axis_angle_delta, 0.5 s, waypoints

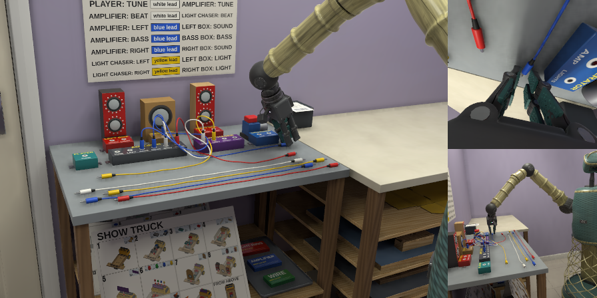R 734 -572 33, -22 -41 -88, 87 -49 1, 18. Base. Camera 131 739 503, 51 -79 -34, -83 -55 3

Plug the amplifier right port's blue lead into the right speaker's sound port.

position: 1.5 2.3 0.2; rotation: -0.86 0.51 -0.03 33.6
base: 0.0 0.0 0.0
